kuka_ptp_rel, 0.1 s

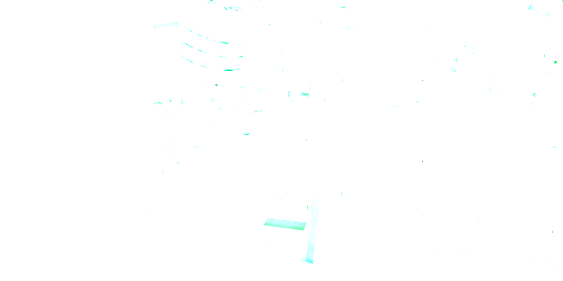R joints 112 27 -90 96 -69 98 -109, 432 -89 179, 0 0 -100, 0 -100 0, 128. L joints 119 71 -101 123 107 -98 -157, 353 303 128, 0 0 -100, 49 87 -1, 20. Torso joints 298. Base. Camera -231 837 403, 73 -58 -36, -62 -79 1

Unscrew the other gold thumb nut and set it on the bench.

L: PTP_REL {A1 -0.11, A2 0.14, A3 0.00, A4 -0.09, A5 -0.15, A6 0.08, A7 12.10}
L: GRIP(12.2)
